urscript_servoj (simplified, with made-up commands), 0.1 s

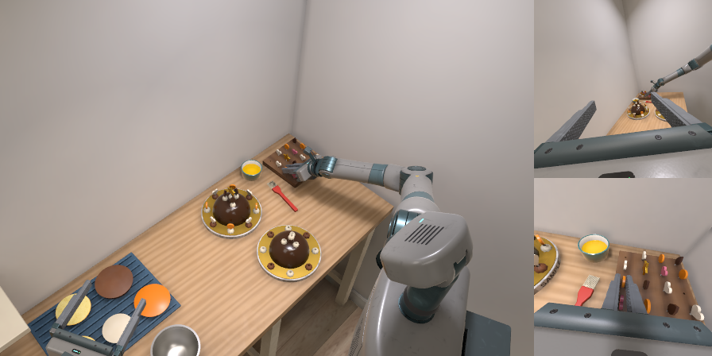R joints -9 62 -7 75 40 -20 -149, 553 -775 931, 71 -28 -64, -37 -93 0, 14. L joints 44 28 -14 86 -68 77 -59, 684 133 1337, 11 -99 -7, -99 -10 -8, 128. Torso joints 931. Base. Camera 207 482 2342, 21 -63 -75, -93 -37 5
right: servoj([-0.1598, 1.0810, -0.1250, 1.3102, 0.7052, -0.3481, -2.6000])
right: rq_move(228)
left: servoj([0.7716, 0.4865, -0.2377, 1.4960, -1.1798, 1.3498, -1.0338])
left: rq_move(0)
set_torso([0.931])
set_base([0.000, 0.000, 0.0000])

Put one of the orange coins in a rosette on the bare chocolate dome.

right: servoj([-0.1573, 1.0810, -0.1279, 1.3087, 0.7046, -0.3482, -2.5995])
set_base([0.000, 0.000, 0.0003])
